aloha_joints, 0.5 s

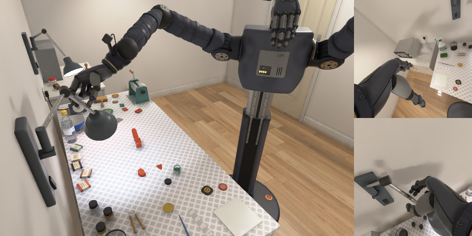R joints -40 126 24 76 -110 44 -51, 677 -582 554, 70 8 -71, 11 -99 0, 29, tips 15 25 124, 24 69 125, 6 68 125, -10 40 66, -22 39 59. L joints 140 13 -81 100 -76 99 -91, 371 -40 710, 0 0 -100, -100 0 0, 96, tips 15 12 123, 21 -106 124, 4 -106 125, -13 -107 122, -28 -104 102. Torso joints 847. Camera 1207 -129 883, -82 -24 -52, -28 96 0
[2.439, 0.227, -1.421, 1.743, -1.321, 1.726, -1.587, 1.00, 0.015, 0.012, 0.123, 0.021, -0.106, 0.124, 0.004, -0.106, 0.125, -0.013, -0.107, 0.122, -0.028, -0.104, 0.102, -0.698, 2.204, 0.412, 1.319, -1.925, 0.772, -0.883, 0.30, 0.015, 0.025, 0.124, 0.024, 0.069, 0.125, 0.006, 0.068, 0.125, -0.010, 0.040, 0.066, -0.022, 0.039, 0.059, 0.847]

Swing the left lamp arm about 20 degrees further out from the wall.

[2.439, 0.227, -1.421, 1.743, -1.321, 1.726, -1.587, 1.00, 0.015, 0.012, 0.123, 0.021, -0.106, 0.124, 0.004, -0.106, 0.125, -0.013, -0.107, 0.122, -0.028, -0.104, 0.102, -0.696, 2.203, 0.412, 1.321, -1.928, 0.772, -0.881, 0.19, 0.015, 0.031, 0.124, 0.023, 0.064, 0.125, 0.006, 0.064, 0.125, -0.010, 0.040, 0.067, -0.021, 0.039, 0.059, 0.847]
